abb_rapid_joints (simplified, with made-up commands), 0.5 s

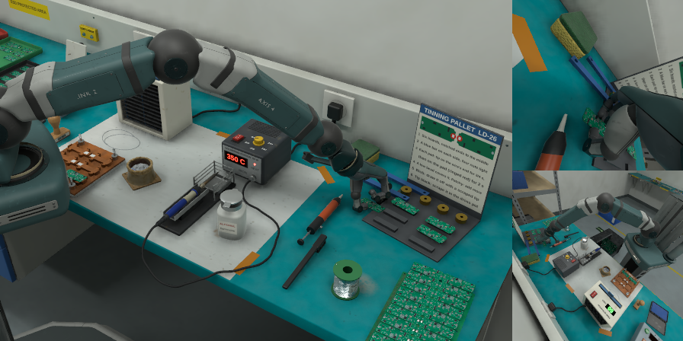R joints 19 67 64 7 -29, 761 -246 -4, 3 -32 -95, 100 7 0, 14, tips 18 27 106, 18 67 107, 6 44 74. Torso joints 574. Base. Camera 10 -1090 917, 38 71 -60, 88 -47 0
MoveAbsJ [19.0,67.0,64.5,7.4,-29.5], v10, fine, tool0;
g_MoveTo 13.7;
Set_thumb [17.6,26.6,105.9];
Set_index [17.6,67.0,106.7];
Set_middle [6.1,43.5,74.2];
Set_torso [573.7];
Set_base [0.0,0.0,0.0];

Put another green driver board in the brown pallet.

MoveAbsJ [19.0,67.1,64.4,7.4,-29.5], v10, fine, tool0;
g_MoveTo 9.7;
Set_thumb [17.5,27.2,106.2];
Set_index [17.4,64.7,107.4];
Set_middle [6.0,43.5,74.3];
Set_base [-0.1,0.0,0.0];
